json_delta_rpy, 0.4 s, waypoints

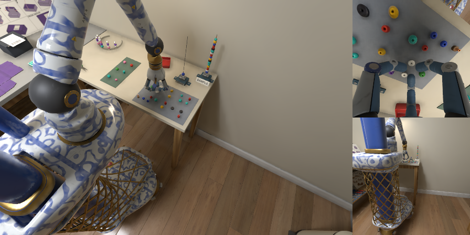R 444 -63 811, 0 -1 -100, 3 100 -1, 21, tips 0 -18 133, 16 9 133, -16 9 133. Base. Camera -61 -405 1479, 50 21 -84, 47 -88 6

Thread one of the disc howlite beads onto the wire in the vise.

{"arm": {"position": {"x": 0.7, "y": 0.9, "z": -28.2}, "grip": 0.14, "index": {"index_x": -0.1, "index_y": 0.0, "index_z": 0.1}, "middle": {"middle_x": -0.2, "middle_y": 0.1, "middle_z": 0.1}}, "base": {"forward": -0.1, "left": 0.0, "turn_left": 0.0}}
